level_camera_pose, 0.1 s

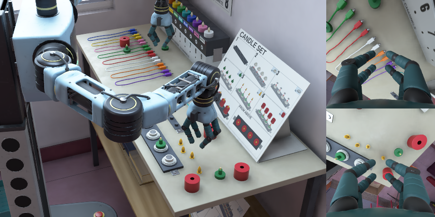R 113 895 1166, -1 100 0, 80 1 -60, 20, tips 18 -18 131, 19 19 131, -19 18 131, -19 -18 131. L -7 912 1857, -1 100 -1, 97 1 -26, 21, tips 19 19 131, 19 -19 131, -19 -19 131, -19 18 131. Base. Camera 1015, 0 56 83, 100 0 0
R528724542499600500580501440020t500500500i500500500m500500500r500500500 L498728714499600499597501474021t500500500i500500500m500500500r500500500 B500500500

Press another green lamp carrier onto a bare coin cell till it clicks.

R531726540500600500580500440020 L500733731500600500598500481021t500500501
